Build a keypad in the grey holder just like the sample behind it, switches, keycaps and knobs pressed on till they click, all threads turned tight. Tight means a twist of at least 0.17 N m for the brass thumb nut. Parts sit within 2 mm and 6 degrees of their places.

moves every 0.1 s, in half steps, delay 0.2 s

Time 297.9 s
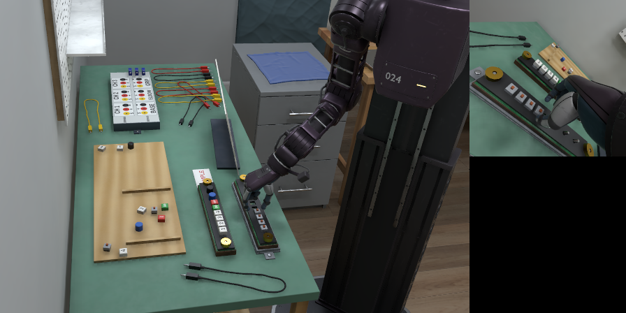C534 R529716515500600500403500477017t512518604i513560605m505536562r491534555l482533549e587661578

R489500494
hold
R501506498
R501514498
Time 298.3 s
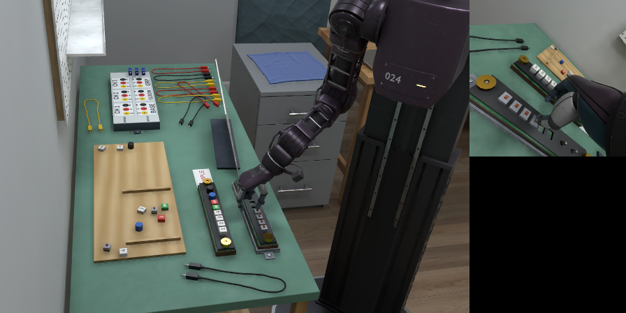C534 R525715513500600500403500477017t512518604i513560605m505536562r491534555l482533550e584662576

R501522496
R501528498
R502528501
R499524502t503500501
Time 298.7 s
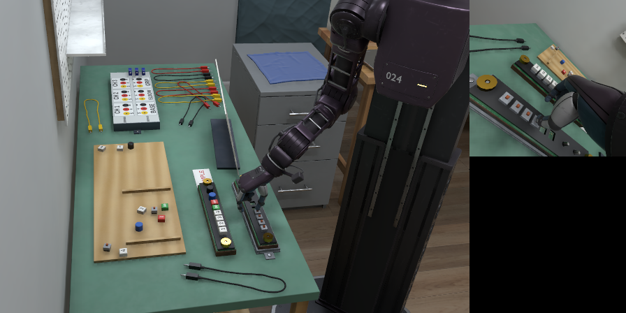C534 R525716513500600500403500477018t511518604i513560605m505536562r491534555l482533550e583662576

R495504503502496501500
R486480504499490502500
R457462503499472504500
R429452504499450502500
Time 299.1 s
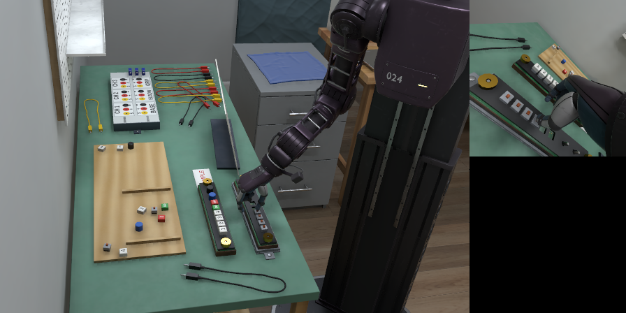C534 R525715513502600501403502475018t513518604i513560605m505536562r491534555l482533550e583662576

R410464504499432502500t499500500
R404482504500426500500
R405492502500422500500
R411492502500424500500
